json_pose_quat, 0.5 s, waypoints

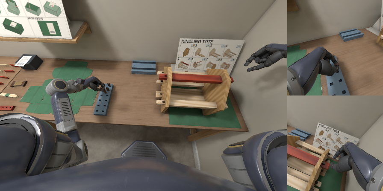R 468 -441 1199, 0 34 -94, 100 -1 0, 7, tips 15 31 125, 15 62 125, 6 44 74, -10 40 66, -21 39 59. L 453 288 974, 1 -52 -86, -100 -1 0, 0, tips 15 -38 124, 16 -56 125, 6 -44 65, -10 -41 58, -22 -41 52. Base. Head 4 60. Camera 99 3 1534, 50 3 -87, 6 -100 0
{"right": {"position": [0.468, -0.441, 1.199], "rotation": [0.123, -0.699, -0.693, -0.124], "gripper": 0.007, "thumb": [0.015, 0.031, 0.125], "index": [0.015, 0.062, 0.125], "middle": [0.006, 0.044, 0.074], "ring": [-0.010, 0.040, 0.066], "little": [-0.021, 0.039, 0.059]}, "left": {"position": [0.453, 0.288, 0.974], "rotation": [0.189, 0.686, -0.677, 0.190], "gripper": 0.000, "thumb": [0.015, -0.038, 0.124], "index": [0.016, -0.056, 0.125], "middle": [0.006, -0.044, 0.065], "ring": [-0.010, -0.041, 0.058], "little": [-0.022, -0.041, 0.052]}, "base": [0.000, 0.000, 0.000], "head": [0.061, 1.048]}

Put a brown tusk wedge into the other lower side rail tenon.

{"right": {"position": [0.469, -0.441, 1.198], "rotation": [0.120, -0.699, -0.693, -0.130], "thumb": [0.015, 0.032, 0.125]}, "left": {"position": [0.453, 0.282, 0.978], "rotation": [0.189, 0.685, -0.677, 0.191], "thumb": [0.016, -0.048, 0.121], "index": [0.018, -0.045, 0.121], "middle": [0.007, -0.045, 0.063], "ring": [-0.011, -0.042, 0.056], "little": [-0.021, -0.041, 0.051]}, "head": [0.058, 1.047]}
